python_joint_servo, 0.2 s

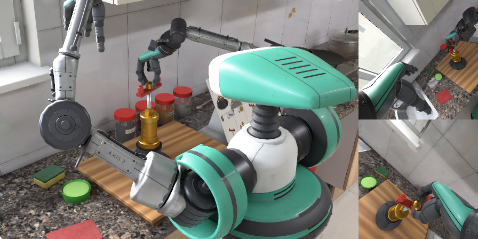R joints 111 43 -88 90 80 -77 40, 572 -155 373, -1 0 -100, 99 14 -1, 24, tips 14 26 124, 24 65 125, 5 66 126, -10 40 61, -21 39 55. L joints 125 38 -55 81 91 -115 30, 402 181 633, 0 -1 -100, -96 29 0, 96, tips 15 12 123, 21 -106 124, 4 -106 125, -13 -107 122, -28 -104 102. Torso joints 341. Base. Camera -456 780 972, 61 -64 -47, -71 -70 4
right.servo_j([1.933, 0.755, -1.532, 1.563, 1.401, -1.339, 0.700])
right.gripper.move(0.024)
right.move_thumb(0.014, 0.026, 0.124)
right.move_index(0.024, 0.065, 0.125)
right.move_middle(0.005, 0.066, 0.126)
right.move_ring(-0.010, 0.040, 0.061)
right.move_little(-0.021, 0.039, 0.055)
left.servo_j([2.189, 0.670, -0.962, 1.410, 1.583, -2.010, 0.529])
left.gripper.move(0.096)
left.move_thumb(0.015, 0.012, 0.123)
left.move_index(0.021, -0.106, 0.124)
left.move_middle(0.004, -0.106, 0.125)
left.move_ring(-0.013, -0.107, 0.122)
left.move_little(-0.028, -0.104, 0.102)
torso.move(0.341)
base.move(0.000, 0.000, 0.000)

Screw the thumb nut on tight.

right.servo_j([1.830, 0.780, -1.410, 1.443, 1.661, -1.261, 0.056])
right.gripper.move(0.026)
right.move_middle(0.005, 0.067, 0.126)
left.servo_j([2.188, 0.671, -0.962, 1.410, 1.582, -2.010, 0.527])
